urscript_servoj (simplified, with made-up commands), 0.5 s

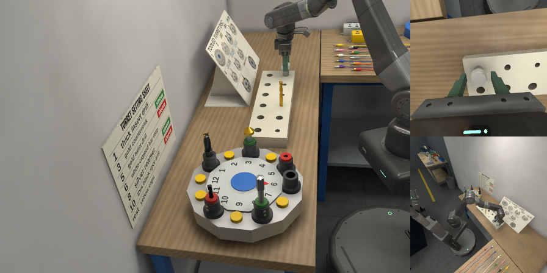R joints 58 45 69 0 66 -35, 308 -526 98, 0 0 -100, 39 92 0, 54. Torso joints 454. Base. Camera 781 919 895, -5 -80 -60, -98 16 -13
servoj([1.0147, 0.7813, 1.2100, -0.0049, 1.1506, -0.6148])
rq_move(130)
set_torso([0.454])
set_base([0.000, 0.000, 0.0000])

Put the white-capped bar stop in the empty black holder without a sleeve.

servoj([1.0144, 0.7828, 1.2110, -0.0056, 1.1465, -0.6139])
rq_move(208)
